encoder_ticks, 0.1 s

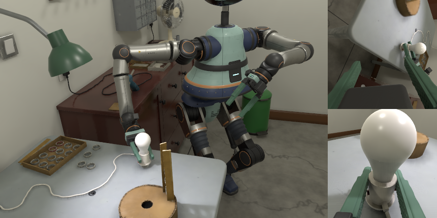R joints 41 103 -106 97 -93 -50 4, 352 -588 49, 96 -7 -26, -7 -100 3, 39. L joints 88 -2 -83 73 -78 51 -115, 436 -235 198, -1 -74 -67, -8 -67 74, 76. Torso joints 223. Camera 1234 -905 719, -81 37 -45, 44 89 -6
2511,3222,847,3150,988,1481,2092,39,3048,2025,1108,2876,1156,2628,736,76,223

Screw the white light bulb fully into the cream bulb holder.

2510,3221,846,3150,989,1480,2090,29,3047,2025,1108,2875,1156,2628,735,76,223
